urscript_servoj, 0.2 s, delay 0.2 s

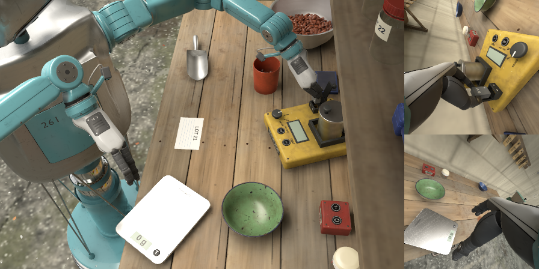R joints 118 11 -84 112 -103 98 -80, 409 24 278, 0 0 -100, 100 0 0, 96, tips 15 -12 123, 21 106 124, 4 106 125. L joints -39 79 44 96 71 -41 -33, 462 620 123, 24 51 -83, -91 42 0, 12, tips 15 -27 124, 15 -63 126, 7 -45 63. Torso joints 325. Camera 966 -101 999, -53 33 -78, 61 79 -8
servoj([2.0646, 0.1854, -1.4731, 1.9536, -1.7952, 1.7105, -1.4013]) # right
rq_move(0) # right
set_thumb([0.015, -0.012, 0.123]) # right
set_index([0.021, 0.106, 0.124]) # right
set_middle([0.004, 0.106, 0.125]) # right
servoj([-0.6794, 1.3833, 0.7651, 1.6737, 1.2363, -0.7190, -0.5698]) # left
rq_move(224) # left
set_thumb([0.015, -0.027, 0.124]) # left
set_index([0.015, -0.063, 0.126]) # left
set_middle([0.007, -0.045, 0.063]) # left
set_torso([0.325])

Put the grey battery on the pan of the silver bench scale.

servoj([-0.7077, 1.2376, 0.9060, 1.9462, 1.2647, -0.8643, -0.6845]) # left
rq_move(255) # left
set_thumb([0.017, -0.042, 0.120]) # left
set_index([0.018, -0.047, 0.120]) # left
